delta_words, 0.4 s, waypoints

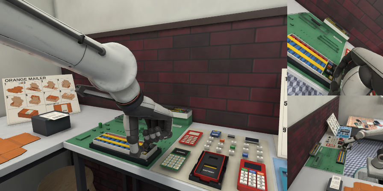R -4 265 482, 3 100 5, 52 -6 85, 3, tips 25 49 155, 26 84 157, 9 62 105, -14 57 93, -30 55 84. Base. Camera 309, -1 20 98, 100 3 0

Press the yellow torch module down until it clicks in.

R left 4 down 17 away 2 tipaway 0 close 1t500500500i500500500m500499500r500500500l501500500
